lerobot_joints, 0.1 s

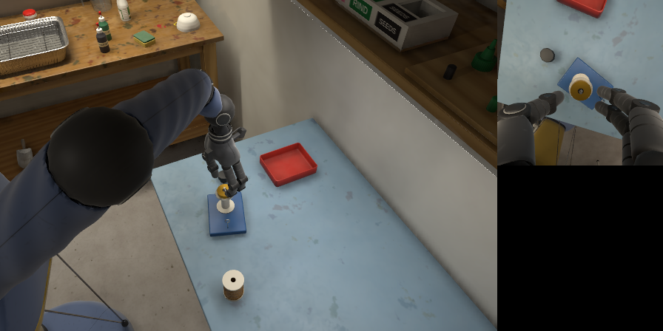R joints 134 4 -122 103 -52 36 -111, 691 132 146, 1 1 -100, 50 -86 0, 56, tips 0 -40 176, 15 39 178, -15 38 178. Torso joints 556. Base. Camera 612 -593 1017, 14 66 -74, 98 -20 1
{"j1.pos": 133.8, "j2.pos": 3.9, "j3.pos": -121.8, "j4.pos": 102.9, "j5.pos": -52.5, "j6.pos": 35.6, "j7.pos": -111.3, "grip.pos": 37, "thumb_x.pos": 0.0, "thumb_y.pos": -40.0, "thumb_z.pos": 176.5, "index_x.pos": 15.2, "index_y.pos": 38.9, "index_z.pos": 177.7, "middle_x.pos": -15.2, "middle_y.pos": 38.5, "middle_z.pos": 177.9, "t1.pos": 556.0, "forward.pos": 0.0, "left.pos": 0.0, "turn_left.pos": 0.0}

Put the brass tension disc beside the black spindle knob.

{"j1.pos": 133.1, "j2.pos": 3.8, "j3.pos": -122.0, "j4.pos": 103.2, "j5.pos": -52.2, "j6.pos": 34.7, "j7.pos": -111.1, "grip.pos": 37, "thumb_x.pos": 0.0, "thumb_y.pos": -40.1, "thumb_z.pos": 176.5, "index_x.pos": 15.2, "index_y.pos": 39.2, "index_z.pos": 178.5, "middle_x.pos": -15.2, "middle_y.pos": 38.6, "middle_z.pos": 177.8, "t1.pos": 555.9, "forward.pos": -0.2, "left.pos": 0.0, "turn_left.pos": 0.0}
